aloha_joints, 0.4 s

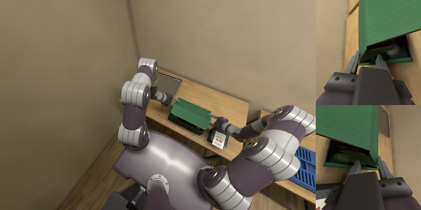R joints 19 55 18 106 -79 -54 -60, 468 -142 157, 42 70 -59, 67 20 71, 50. L joints 17 42 40 93 -79 -53 -56, 467 132 158, 42 -69 -58, -67 19 -71, 51. Torso joints 850. Base. Camera 3 33 890, 44 26 -86, 50 -87 0
[0.305, 0.738, 0.703, 1.621, -1.384, -0.932, -0.984, 0.54, 0.333, 0.953, 0.314, 1.855, -1.376, -0.942, -1.053, 0.54, 0.850, 0.000, 0.000, 0.000]

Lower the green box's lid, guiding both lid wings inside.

[0.303, 0.736, 0.704, 1.621, -1.387, -0.922, -0.992, 0.54, 0.334, 0.957, 0.315, 1.852, -1.380, -0.937, -1.062, 0.53, 0.850, 0.000, 0.000, 0.000]
